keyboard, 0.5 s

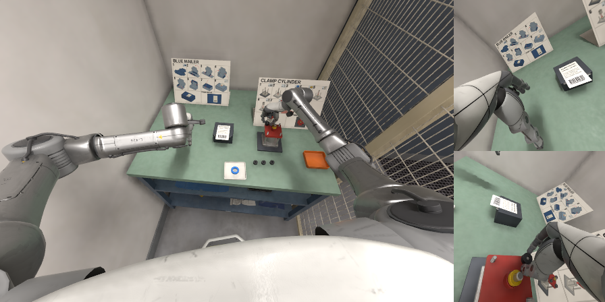R 236 617 640, 0 100 -1, -82 0 58, 15, tips 15 29 134, 16 74 135, 7 47 73, -11 44 64. L -173 547 493, 0 100 0, 16 0 -99, 104, tips 9 10 133, 25 -112 135, 6 -113 135, -11 -113 131. Base. Camera 756, 0 82 58, 100 0 0

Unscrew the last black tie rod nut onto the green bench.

R> r1 e53 z2 middle 0 1 4 ring 0 0 3
